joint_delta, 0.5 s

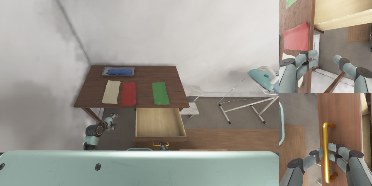R joints -35 2 66 135 -24 -136, 213 -172 710, 71 28 -64, 67 0 74, 3, tips 0 -10 145, 12 12 146, -12 9 146. L joints -30 4 114 25 -51 -13, 378 197 883, 55 -31 -78, -82 0 -57, 36, tips 0 27 145, 12 -26 147, -12 -26 147. Torso joints 869. Base. Head 0 55. Camera 124 24 1622, 57 -1 -82, 0 -100 1

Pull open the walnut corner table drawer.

R481499501524490472497t500528482i500478490m500479489 L499501500501501500501t500500501i500500500m500500500 B500500500 E500500
